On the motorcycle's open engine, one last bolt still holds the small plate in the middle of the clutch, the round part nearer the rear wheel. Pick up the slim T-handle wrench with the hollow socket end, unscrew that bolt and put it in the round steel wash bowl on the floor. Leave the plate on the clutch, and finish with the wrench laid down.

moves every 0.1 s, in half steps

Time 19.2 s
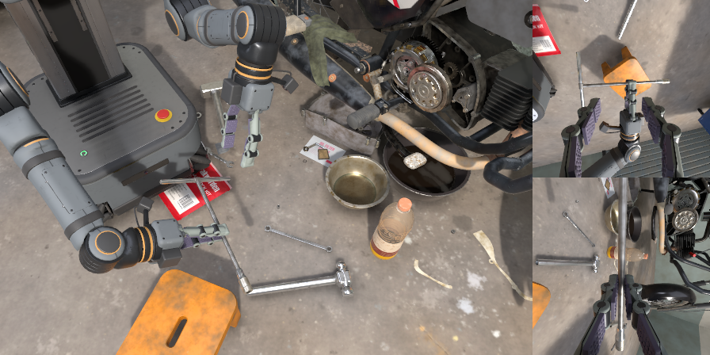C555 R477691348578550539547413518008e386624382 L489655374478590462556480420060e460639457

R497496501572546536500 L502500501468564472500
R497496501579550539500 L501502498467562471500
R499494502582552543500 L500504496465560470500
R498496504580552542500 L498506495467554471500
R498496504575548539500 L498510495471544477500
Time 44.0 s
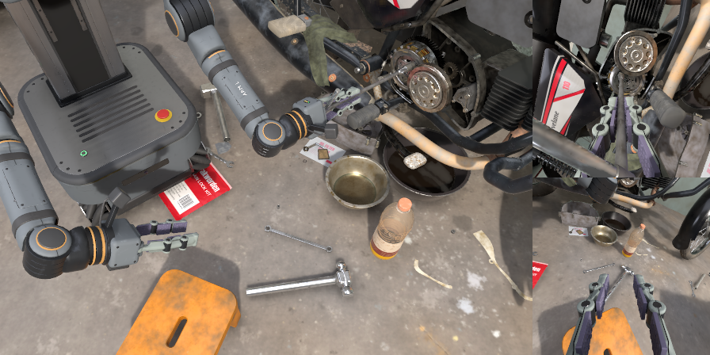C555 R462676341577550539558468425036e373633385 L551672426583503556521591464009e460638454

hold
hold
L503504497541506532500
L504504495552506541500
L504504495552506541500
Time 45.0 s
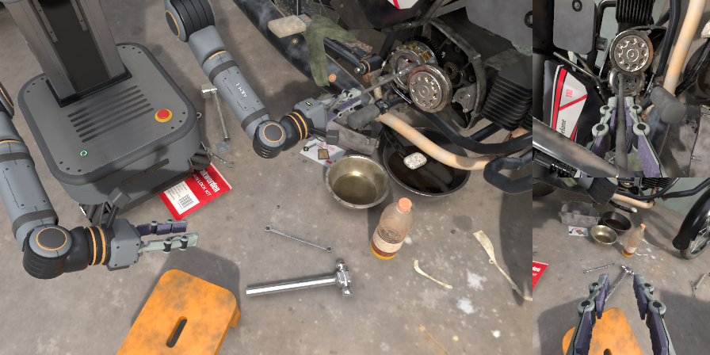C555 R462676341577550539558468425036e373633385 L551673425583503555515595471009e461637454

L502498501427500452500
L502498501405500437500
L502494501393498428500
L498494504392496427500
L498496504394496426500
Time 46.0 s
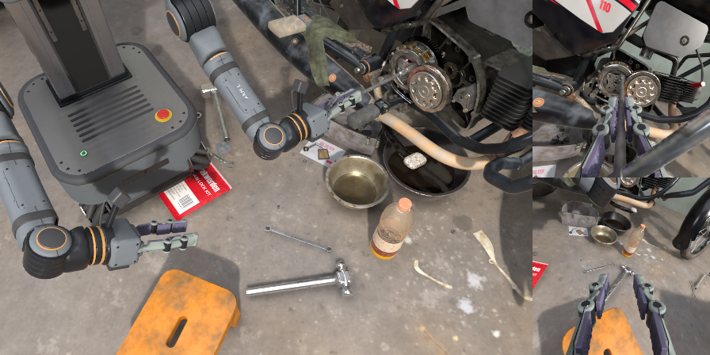C555 R462676341577550539558468426036e373633385 L551673426582500558552456427009e462636453

L515500478475504483500
L515500480479508487500
L514500482479510487500
L514500482477512486500
L514500482474512485500
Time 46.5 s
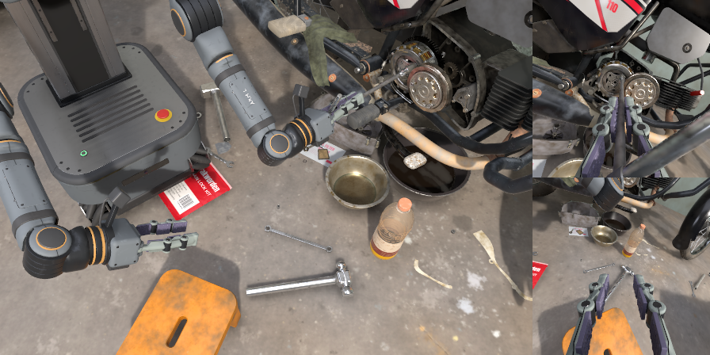C555 R462676341577550539558468426036e373633385 L552673424579499561553451430009e466631446

L513498484471512481500
L513498484465512479500
L512498486462512476500
hold
hold
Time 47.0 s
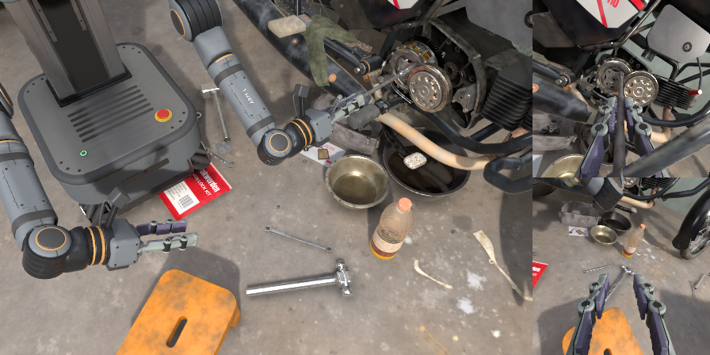C555 R462676341577550539558468425036e374633385 L552674423581501559551448431011e466632447

hold
hold
L509492489464506472500
L508492490457506467500
L508492490453504463500
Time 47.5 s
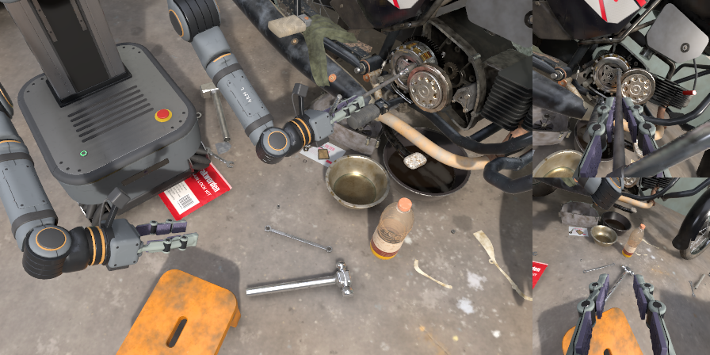C555 R462676341577550539558468425036e374633385 L553674423583502556546442433016e464633448

L505490493454498464500
L504490495456498465500
L503490497455498466500
hold
hold
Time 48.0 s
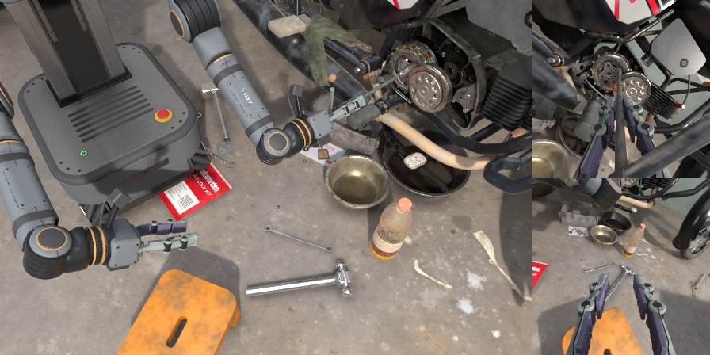C555 R463676341577550539558468425036e374633385 L553674423582501557538424447009e465633448

hold
L503490497493502491500
hold
hold
R500498500
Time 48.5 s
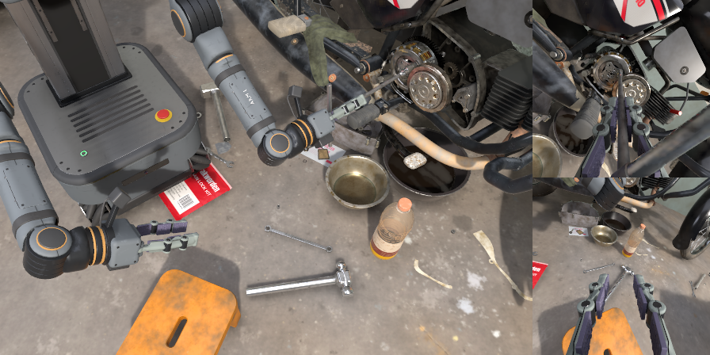C555 R463676341577550539558468426036e374633385 L553674422581502558536420452008e466632447

hold
hold
L497492507486504488500
L491492516466502477500
R499498502 L488494519443502461500
L488496519428498449500
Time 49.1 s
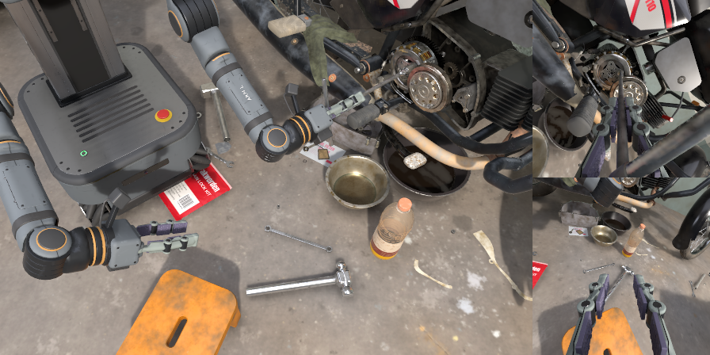C555 R463676341577550539558468425036e374633385 L552673424582503557526409467008e463635451

L489498515409496437500
L491496511395496429500
L493496506387496423500
R499498502 L497498503385496422500
L499498502385494422500
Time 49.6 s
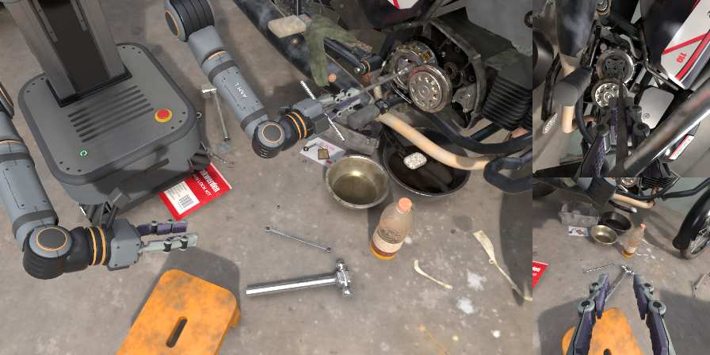C555 R463676341577550539558468426036e374633385 L550673426583502556475412540008e460637454

L499498502382494423500
L499498502383494421500
L499498502383494421500
L499498502385494422500
L499496502385496422500
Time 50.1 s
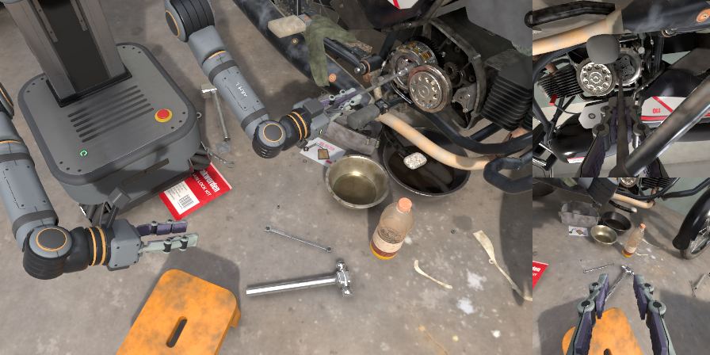C555 R462676341577550539558468425036e373633385 L551673426582504557443498582008e460637454

L499498502386496420500
L499498502391494424500
L494496498423496446500
L489496495
L481496494496500498500
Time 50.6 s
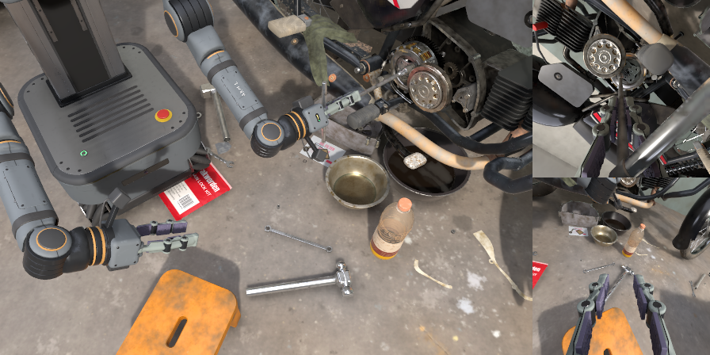C555 R462676341577550539558468425036e373633385 L550673425583504556459572556008e459638455

L478496495520502515500
L479494498556504538500
L483494499588506558500
L487492501608506573500
L488492502614506580500
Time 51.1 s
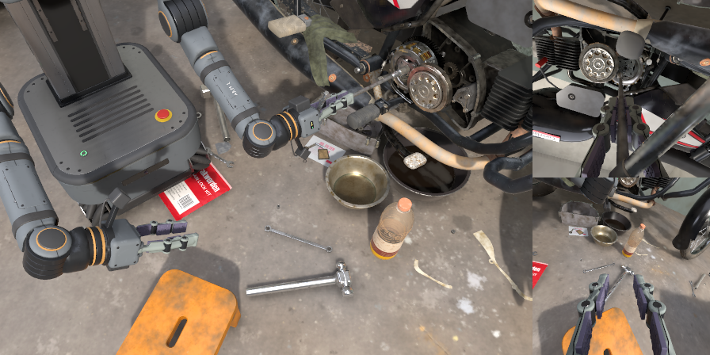C555 R462676341577550539558468425036e373633385 L546672424583505555446527580008e456639456

L488492502616508580500
L489492500616508580500
L489492500619510579500
L489492500619510579500
L492492503618510581500
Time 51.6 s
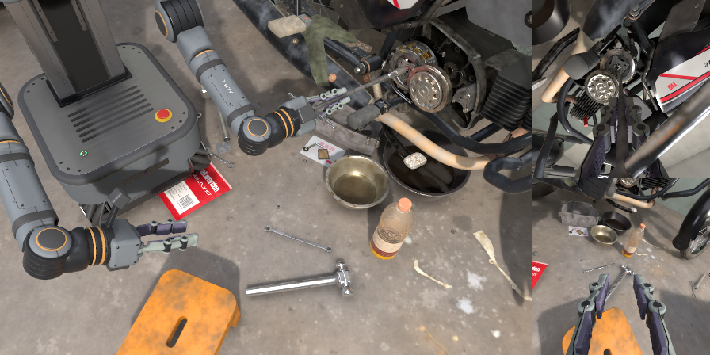C555 R462676341577550539558468425036e374633385 L543671424583507555466428560008e454640457

L497492503618510581500
L499492502619510579500
L501492503617512579500
L501492503617514579500
L501492503616514580500
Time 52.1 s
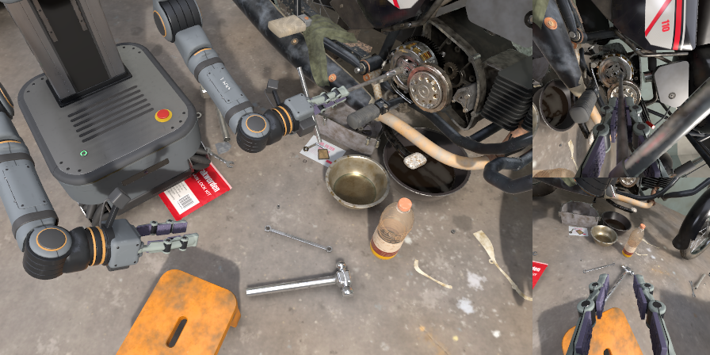C555 R462676341577550539558468425036e374633385 L543670424583509555524405479008e453641458

L499492502619516579500
L499492502619516579500
L499492502619516579500
L502492501617516579500
L501492503616516580500
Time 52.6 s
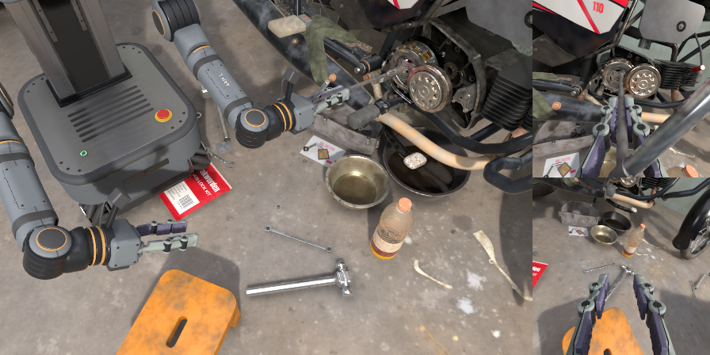C555 R462676341577550539558468425036e374633385 L543669424584511553555483418008e452641460

L501492503616518580500
L499490502616520580500
L499492502617520579500
L499492502617520579500
L501494503612520574500
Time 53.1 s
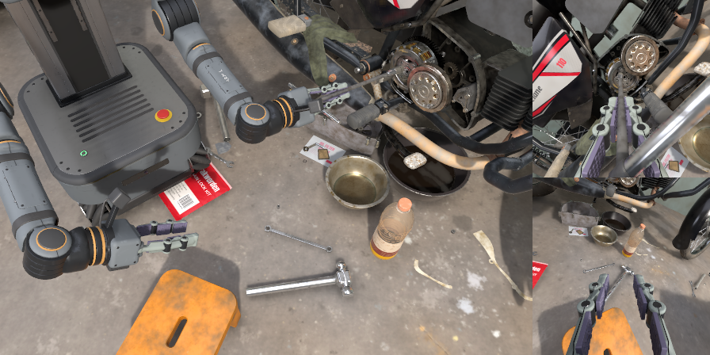C555 R462676341577550539558468425036e374633385 L543667424583515553523578442008e451642461

L501494503577514554500
L501496503541508528500
hold
hold
hold
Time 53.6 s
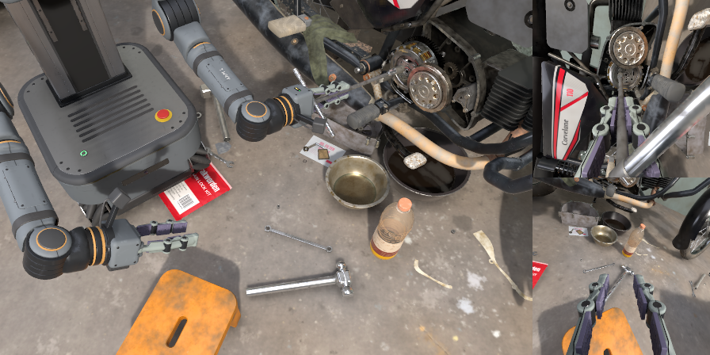C555 R462676341577550539558468425036e374633385 L543667424583516553499596472008e451642461

L514496512504508502500
L528494522508514501500
L531494524508512501500
L522494515
L512496507
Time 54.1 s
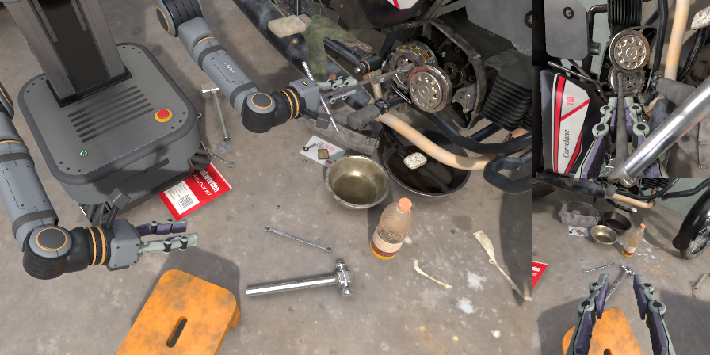C555 R462676341577550539558468425036e374633385 L548666428586515548497597476008e453643466

L507498505
L503502503503502503500
L501504503
L501506503497502501500
L501508503492500499500
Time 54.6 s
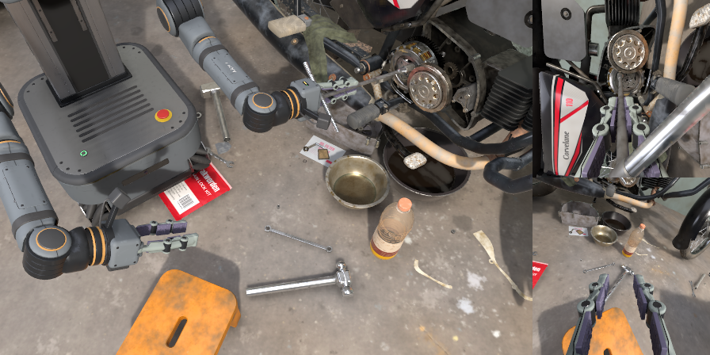C555 R462676341577550539558468425036e373633385 L548667428586516548496597476008e453643466

L503508503494500498500
L504512502500500500500
L505512498505498498500
L505514493506494496500
L508516490505492493500
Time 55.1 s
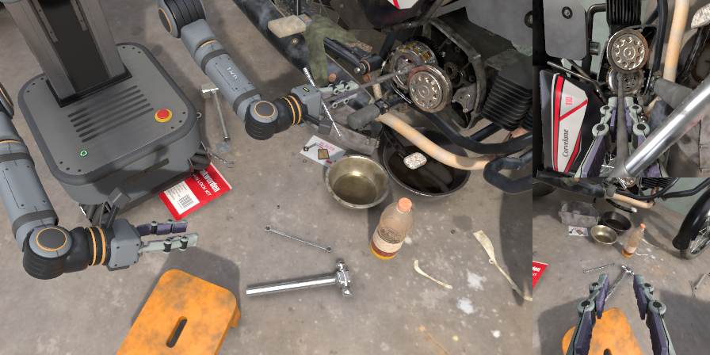C555 R462676341577550539558468425036e374633385 L549670427586511550500598478008e454642464

L508516490506490492500
L508510492
hold
hold
hold
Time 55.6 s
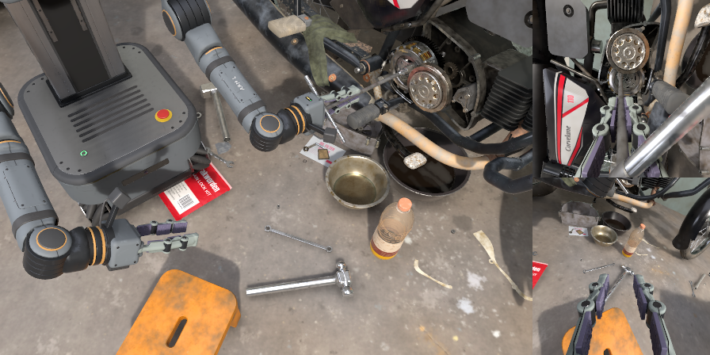C555 R462676341577550539558468425036e374633385 L550671426584507554504598480008e458640458

hold
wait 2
L502504501464498472500
L503508499428494444500
L503508499399492426500
L502504501391494424500
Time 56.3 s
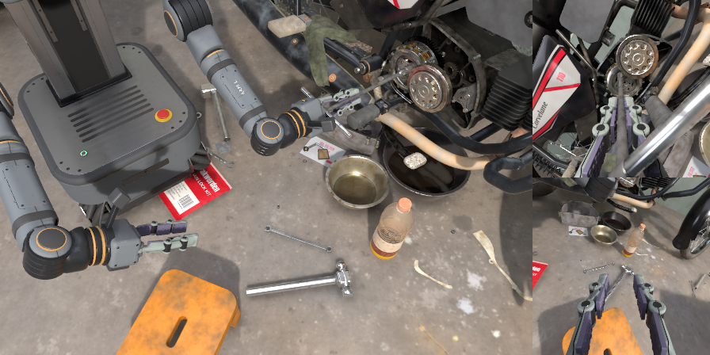C555 R462676341577550539558468425036e373633385 L551673425584504554533576444008e459638456

L499500502386496425500
L499498502386496425500
L499498502389496424500
L499498502389496424500
L499498502389496424500
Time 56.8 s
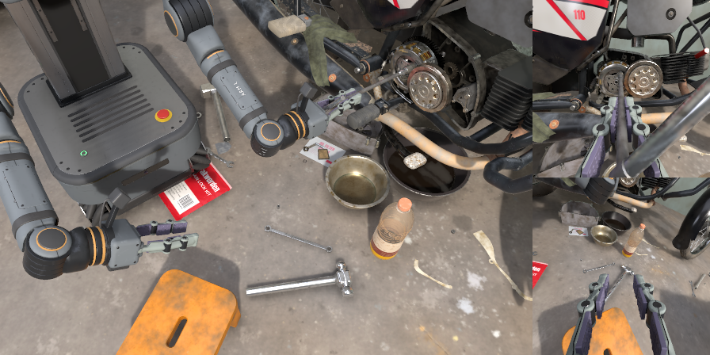C555 R462676341577550539558468425036e373633385 L550673426584502554554484417008e460638455

L499498502387496423500
L499498502387496423500
L499498502387496423500
L499498502389496424500
L499496502389496424500
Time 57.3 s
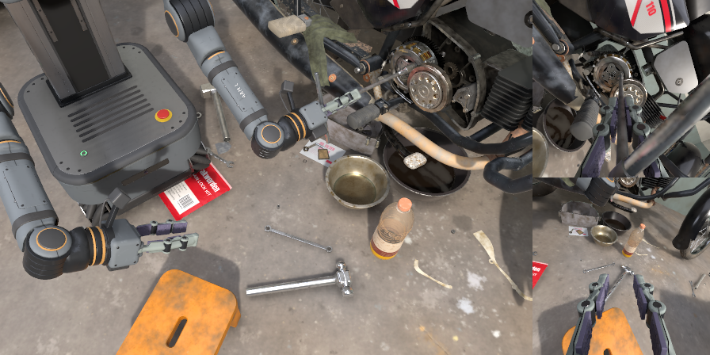C555 R462676341577550539558468425036e373633385 L550673426583501555521407470008e460638454

L499496502389496424500
L499498502387496423500
L499498502387496423500
L499498502387496423500
L499498502389496424500
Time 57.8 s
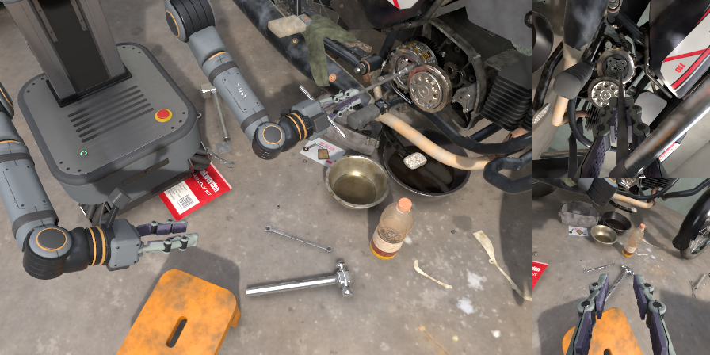C555 R462676341577550539558468425036e373633385 L550673426582502557467420551008e461637453

L499498502389496424500
L499498502389496424500
L499498502387496423500
L499496502387496423500
L499498502389496424500
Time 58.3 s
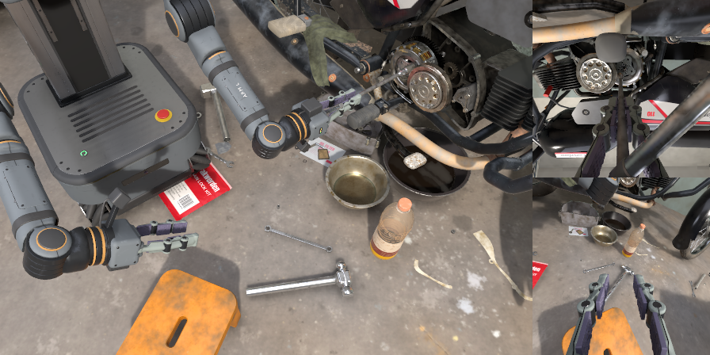C555 R462676341577550539558468425036e373633385 L550673425582504557443511582008e461637454

L499496502389494424500
L499498502393494428500
L494496498424496449500
L489498495463498474500
L481496494499500497500
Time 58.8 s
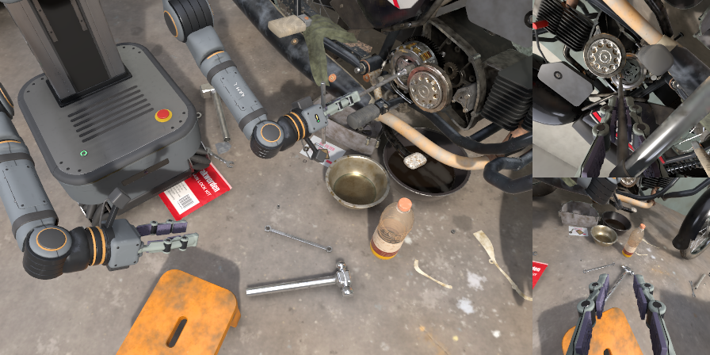C555 R462676341577550539558468425036e374633385 L549673425583504556459572556008e460638454

L478496495522502515500
L479494498556504538500
L483494499586504559500
L487492501608506573500
L488492502614506580500
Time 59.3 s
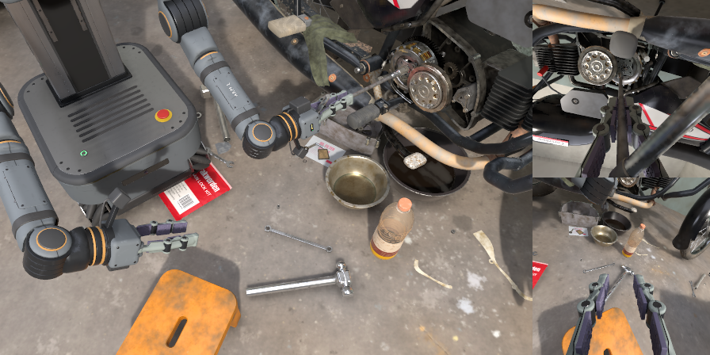C555 R462676341577550539558468425036e374633385 L545672424583505556444516582008e456639455

L488490502616506580500
L488492502619506579500
L488492502619508579500
L489492500618508581500
L493490501618510581500
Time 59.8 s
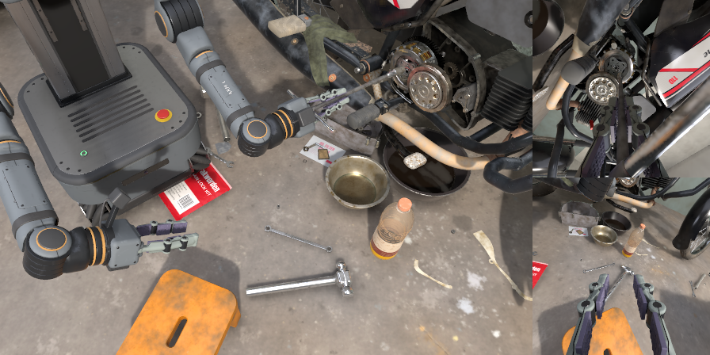C555 R462676341577550539558468425036e374633385 L543671424583506556470420553008e454640456

L496490500619510579500
L498492504619512579500
L501492503617512579500
L501492503616512580500
L501490503617512579500
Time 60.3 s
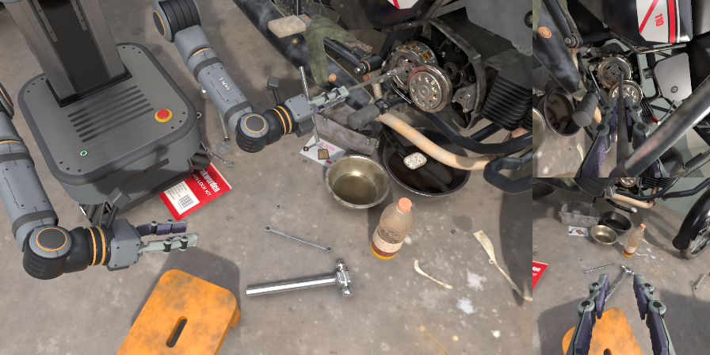C555 R462676341577550539558468425036e374633385 L543670424584508554529409469008e452641458

L499492502619514579500
L501492503619516579500
L502492501617516579500
L502490501617516579500
L500492500617516579500
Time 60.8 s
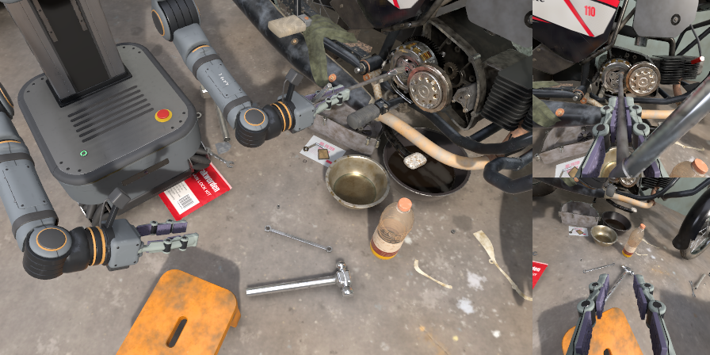C555 R462676341577550539558468425036e374633385 L543668424584511552553494416008e451642460

L499492502619518579500
L499492502619518579500
L501492503617518579500
L501492503616520580500
L501494503609520576500
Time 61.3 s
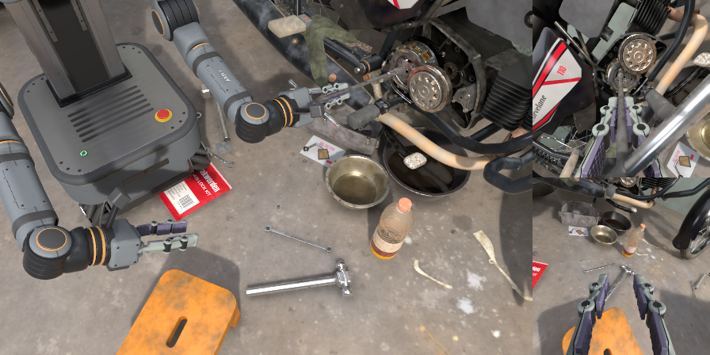C555 R462676341577550539558468425036e374633385 L543667424584516552516584448008e451642461

L499494502577514554500
hold
L500496500512502507500
hold
hold
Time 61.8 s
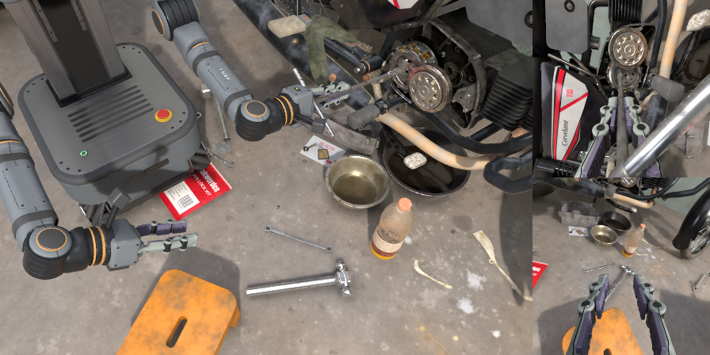C555 R462676341577550539558468425036e374633385 L543666424583517553499596472008e451642461

L515498515501506498500
L528498527502512496500
L530496527502512494500
L521496517
L511496509501502498500
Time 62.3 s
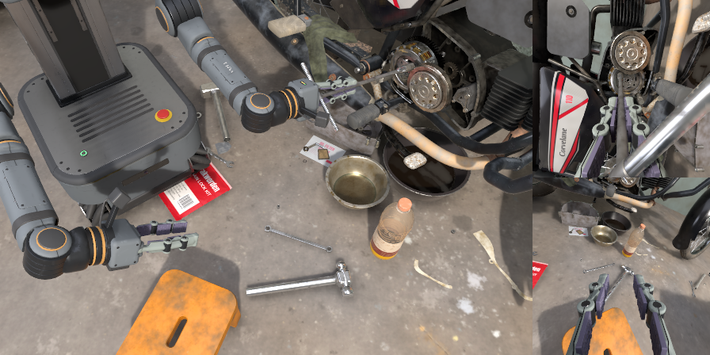C555 R462676341577550539558468425036e374633385 L548666428587514548499596473008e452643466

L507500505
L503502503503500503500
L503506503503502503500
L502508505497502501500
L502510505492500499500
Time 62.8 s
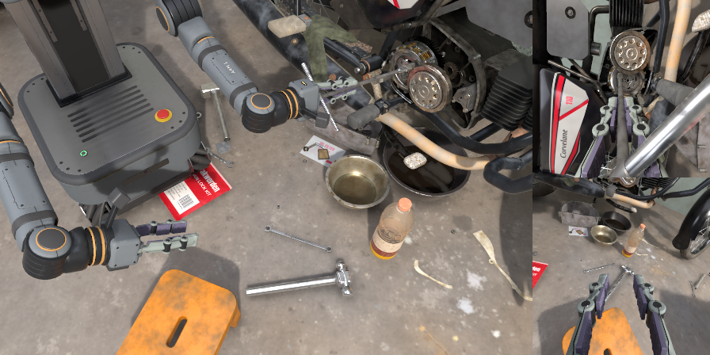C555 R462676341577550539558468425036e374633385 L548667428587514547499596473008e452643467

L503510503494500500500
L506510500499498502500
L506510496504496500500
L508512492506494496500
L508516490505492493500
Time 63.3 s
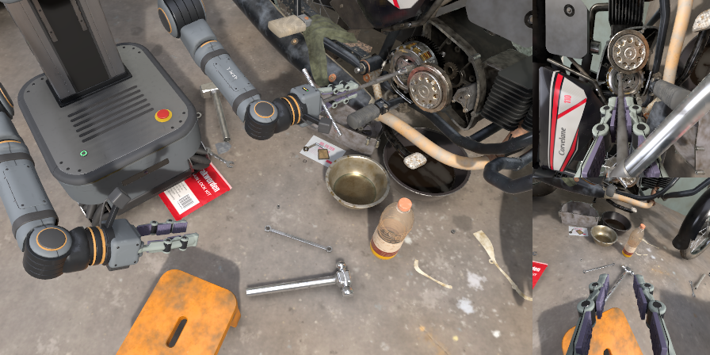C555 R463676341577550539558468425036e374633385 L549670427586511550502597475008e454642464

L510516491506490492500
L508510492
hold
L500500500500500500500
hold
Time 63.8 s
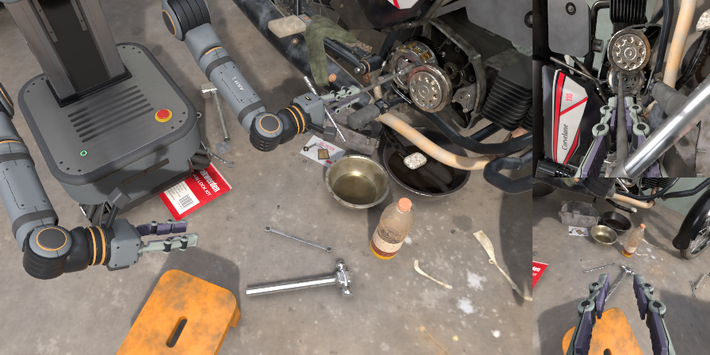C555 R462676341577550539558468425036e374633385 L550672426584507554506597477008e458640458

hold
L503504499464496472500
L505508498427494446500
L504508500399492426500
L502502501391494424500
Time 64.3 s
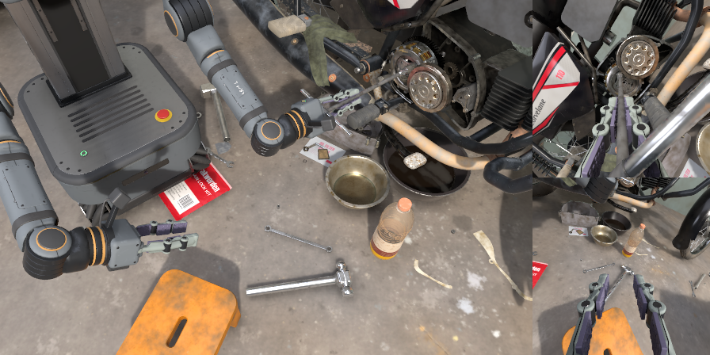C555 R462676341577550539558468425036e373633385 L551673425584503554535573442008e460638456

L499498502388496426500
L499498502388496426500
L499498502391496424500
L499498502389496424500
L499498502389496424500
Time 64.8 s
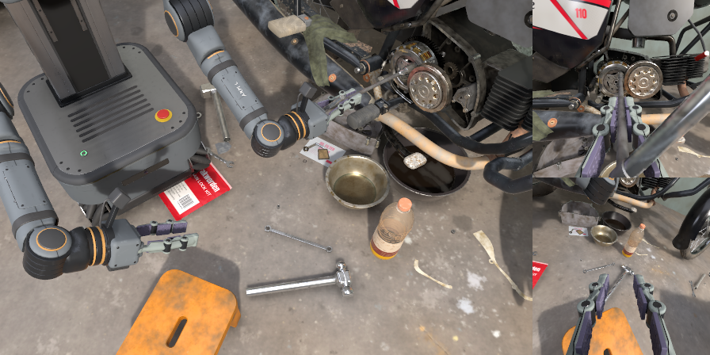C555 R462676341577550539558468425036e373633385 L551673425584502554554481418008e460638455

L499498502389496424500
L499498502389496424500
L499498502389496424500
L499496502389496424500
L499498502389496424500
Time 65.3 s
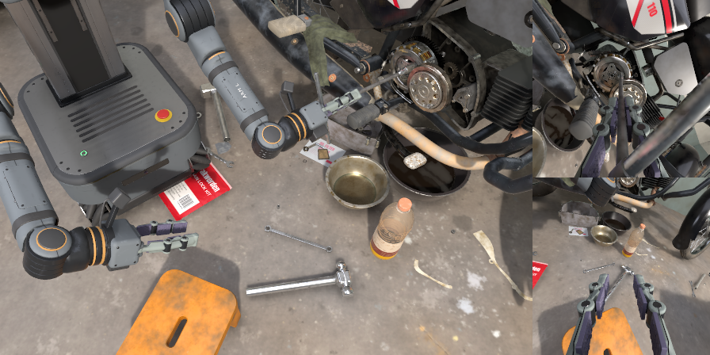C555 R462676341577550539558468425036e374633385 L551673426583501556520406471008e461637454

L499498502389496424500
L499498502389496424500
L499498502389496424500
L499498502389496424500
L499498502391496424500
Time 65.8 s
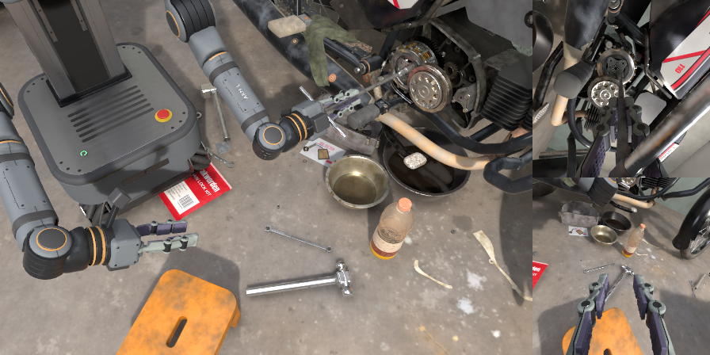C555 R462676341577550539558468425036e373633385 L550673425582502557466421551008e461637453

L499496502391496424500
L499496502389496424500
L499496502389496424500
L499498502389496424500
L499498502389496424500
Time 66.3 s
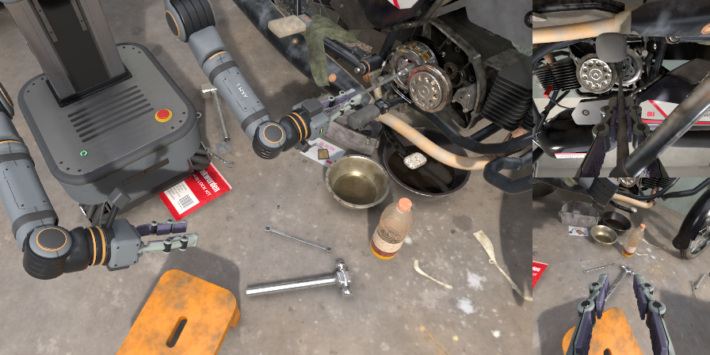C555 R462676341577550539558468425036e373633385 L551673425582504557443511582008e461637453

L499498502389496424500
L497498501396496427500
L494496498426496448500
L489496495463498474500
L483496495498500499500
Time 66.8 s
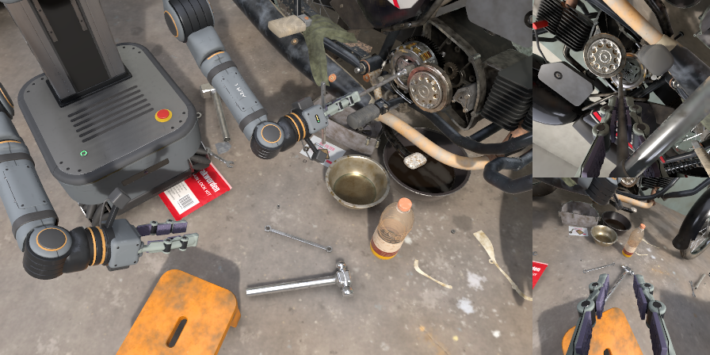C555 R462676341577550539558468425036e374633385 L549673425583504556459572556008e460637454

L478496495522502515500
L477496497556504538500
L483494499586504559500
L487492501608506575500
L488490502614506580500
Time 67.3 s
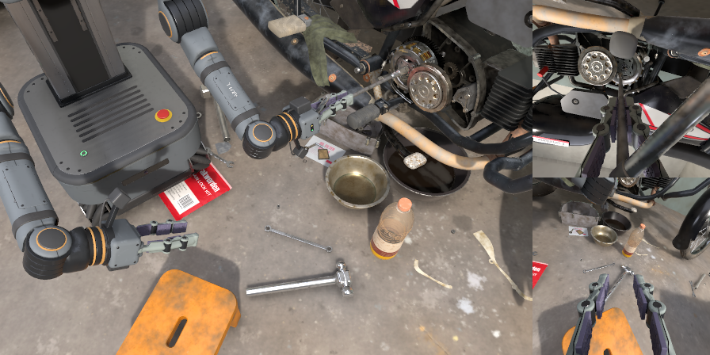C555 R462676341577550539558468425036e374633385 L545672424583505556444515582008e457639455

L488492502616506580500
L488492502619506579500
L488492502619508579500
L488490502618508581500
L493490501616510580500
